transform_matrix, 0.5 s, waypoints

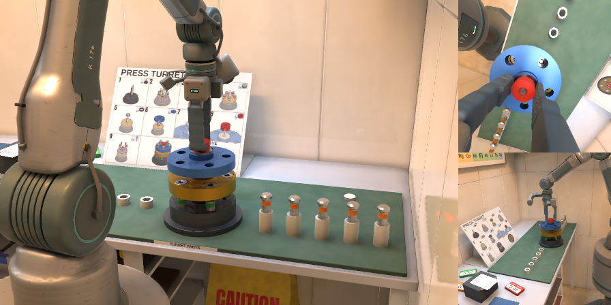R 496 77 192, 0 0 -100, 92 39 0, 39. Base. Camera -405 -563 556, 80 50 -34, 53 -85 -1
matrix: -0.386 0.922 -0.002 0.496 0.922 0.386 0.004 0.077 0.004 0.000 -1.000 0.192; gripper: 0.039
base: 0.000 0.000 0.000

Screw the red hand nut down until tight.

matrix: 0.662 0.750 0.005 0.491 0.750 -0.662 0.004 0.056 0.006 0.001 -1.000 0.192; gripper: 0.029
